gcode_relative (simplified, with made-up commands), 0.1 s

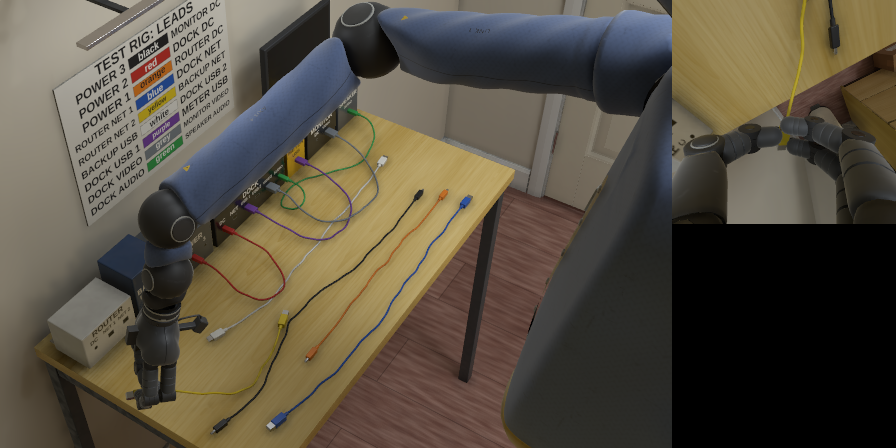R 760 208 86, 13 24 -96, -83 56 3, 1, tips 0 -14 158, 15 5 158, -15 14 163. Base. Camera -12 810 1370, 39 -61 -69, -84 -55 0

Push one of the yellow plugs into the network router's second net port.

G91 G1 X6.3 Y-12.8 Z-0.2 A-0.1 B-0.1 C-4.0 S0.0
